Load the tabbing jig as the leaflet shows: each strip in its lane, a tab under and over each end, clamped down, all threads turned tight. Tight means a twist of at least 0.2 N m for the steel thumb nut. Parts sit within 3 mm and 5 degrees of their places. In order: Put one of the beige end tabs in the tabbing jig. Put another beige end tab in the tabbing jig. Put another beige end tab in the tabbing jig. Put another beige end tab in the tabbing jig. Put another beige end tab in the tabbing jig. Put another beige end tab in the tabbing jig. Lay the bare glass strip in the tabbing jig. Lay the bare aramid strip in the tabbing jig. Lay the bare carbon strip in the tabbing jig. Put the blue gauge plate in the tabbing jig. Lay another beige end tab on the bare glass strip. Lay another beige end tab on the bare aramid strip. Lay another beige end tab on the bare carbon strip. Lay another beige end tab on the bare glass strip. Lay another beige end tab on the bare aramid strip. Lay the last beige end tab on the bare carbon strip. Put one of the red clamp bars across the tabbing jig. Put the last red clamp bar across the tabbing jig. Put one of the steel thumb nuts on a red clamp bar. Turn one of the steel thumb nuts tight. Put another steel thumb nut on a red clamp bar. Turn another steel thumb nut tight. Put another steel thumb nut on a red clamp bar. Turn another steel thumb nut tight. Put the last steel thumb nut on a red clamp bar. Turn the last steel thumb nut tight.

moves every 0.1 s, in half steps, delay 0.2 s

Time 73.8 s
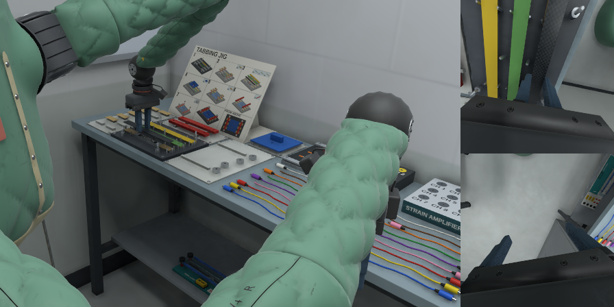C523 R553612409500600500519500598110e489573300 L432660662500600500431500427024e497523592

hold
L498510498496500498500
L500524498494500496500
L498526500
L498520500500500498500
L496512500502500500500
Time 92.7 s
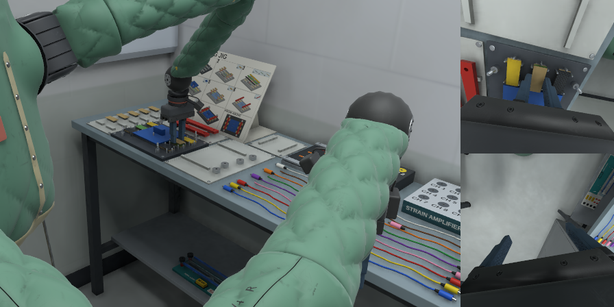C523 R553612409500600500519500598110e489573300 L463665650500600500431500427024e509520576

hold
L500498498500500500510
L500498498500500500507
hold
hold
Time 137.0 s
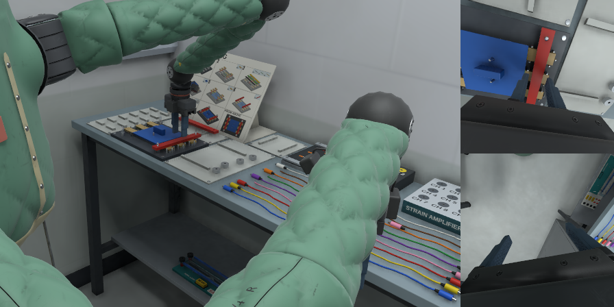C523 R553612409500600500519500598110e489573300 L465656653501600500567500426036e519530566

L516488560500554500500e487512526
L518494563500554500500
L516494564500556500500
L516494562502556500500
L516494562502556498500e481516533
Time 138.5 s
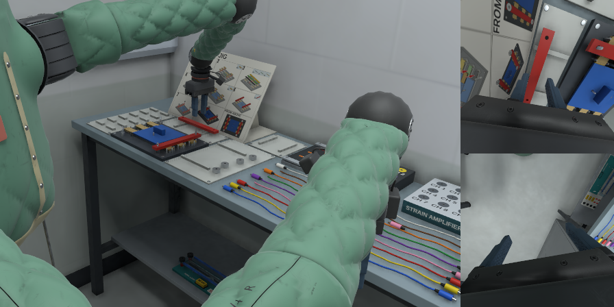C523 R552612409500600500519500598110e489573300 L478658699500600500433500426036e501539593

L498496498500500500500
hold
hold
L500514498
L500530498
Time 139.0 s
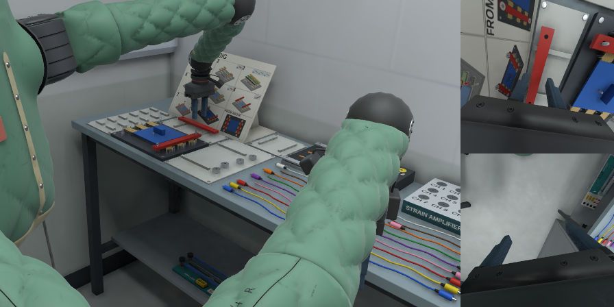C523 R553612409500600500519500598110e489573300 L478659699500600500431500428036e500539593

L500532498
L498522498
L498512498
L498504498500500500479
hold
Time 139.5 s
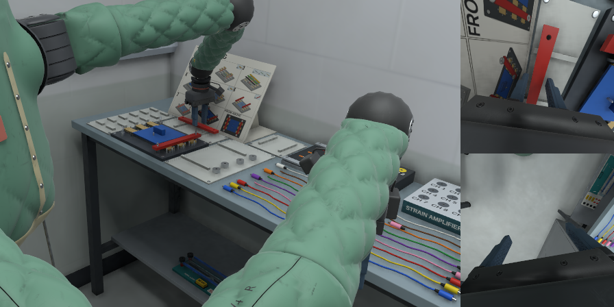C523 R553612409500600500519500598110e489573300 L479666699500600500431500428036e500544595

hold
hold
hold
hold
hold
hold
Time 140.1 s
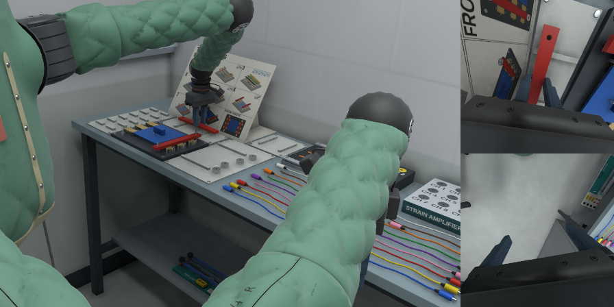C523 R553612409500600500519500598110e489573300 L479667699500600500431500428024e500545595

L498492498
L498470498500502500500e502490496
L494444496500508500500
L480436491500526500500
L461438485502546500500
L445454482500554500500e488460502
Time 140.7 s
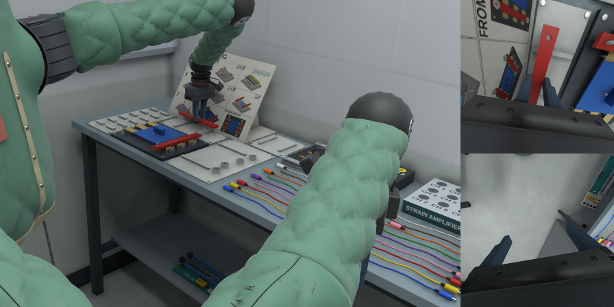C523 R553612409500600500519500598110e489573300 L477658699500600500425500434024e500538593

L431470478500556500500
L425484476500556500500
L425490476500556500500
L427494476500556500500e475476517
L429494474500554500500e471474519
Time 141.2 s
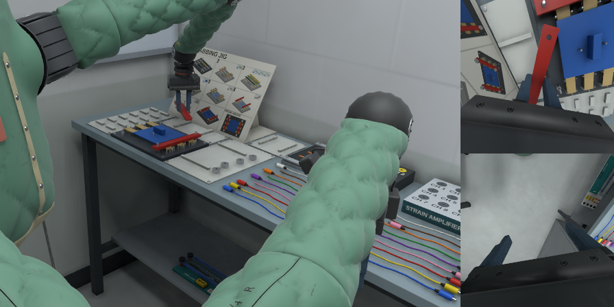C523 R552612409500600500519500598110e489573300 L460651693500600500402500481024e495526595

L427494472500554500500e471476517
L425494474500554500500e471480517
L425496474500556500500e469482519
L427498476500556500500e469482519
L427502476500556502500e467486521
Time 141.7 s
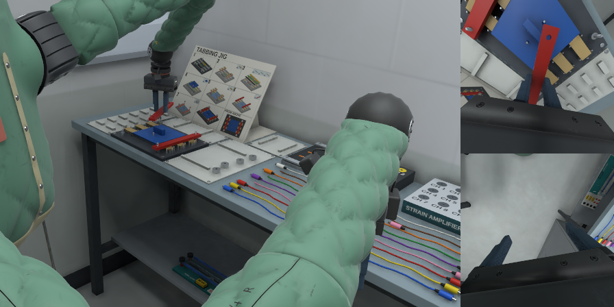C523 R553612409500600500519500598110e489573300 L440651687501600500405501532024e485517600

L431508476500552502500
L455516483500540500500
L478524491500526500500
L492516496500512500500
hold
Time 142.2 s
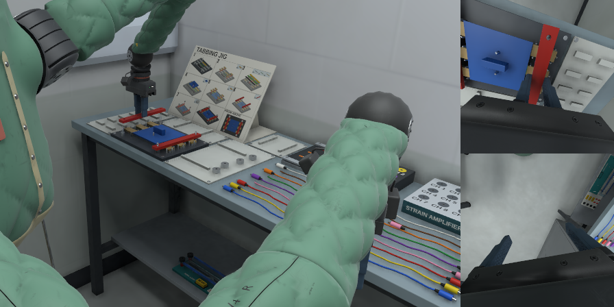C523 R552612409500600500519500598110e489573300 L427656682500600500426500568024e476514606

hold
hold
L496502498
L496508500
L498512500
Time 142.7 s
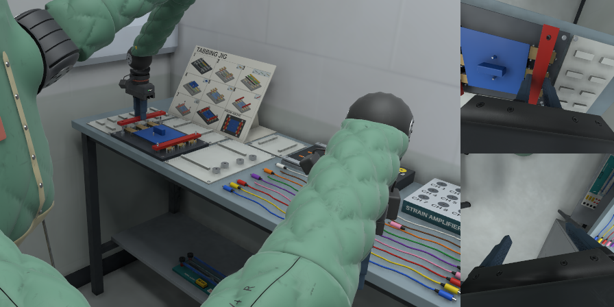C523 R553612409500600500519500598110e489573300 L426657682500600500427500569024e475515607

L498510498
L498510498
L498512498
L498512498
L498510498
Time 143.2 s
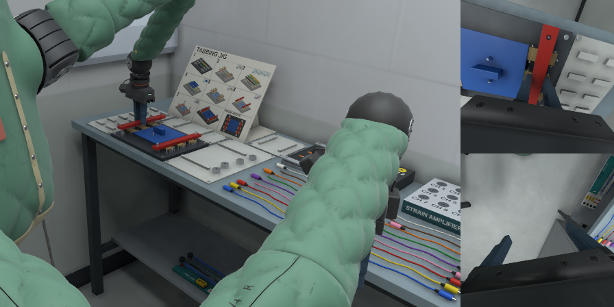C523 R553612409500600500519500598110e489573300 L426661682500600500427500568024e474517608

L498508498
L498506498
hold
hold
L498498498500502500510
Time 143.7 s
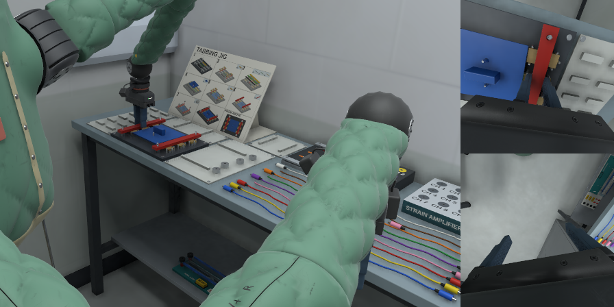C523 R553612409500600500519500598110e489573300 L426664682500600500427500569024e474518609

L498498498500502500507
hold
hold
L496490498
L496466498
L502444494500496500506e519476477
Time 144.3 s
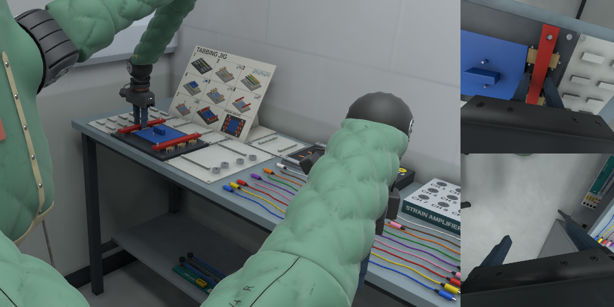C523 R553612409500600500519500598110e489573300 L426664682500600500428500569031e474518609

L529442473500486500500
L554452450500476500500
L572472436500470500500
L576490431500470500500e558480442
L578498429500470498500
